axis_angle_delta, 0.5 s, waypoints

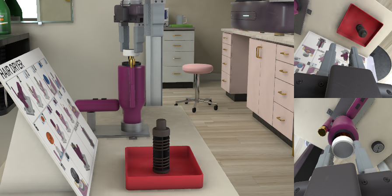R 462 -15 253, 0 1 -100, 70 -71 0, 45. L 417 232 312, 0 0 -100, -30 95 0, 30. Base. Camera 499 1253 361, -6 -98 -20, -100 7 0

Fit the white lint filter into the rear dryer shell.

right position: 0.0 0.0 -2.0; rotation: -0.13 0.18 0.98 0.5; gripper: 3.7
left position: 0.0 0.0 0.0; rotation: 0.93 -0.05 0.36 0.1
base: 0.0 0.0 0.0
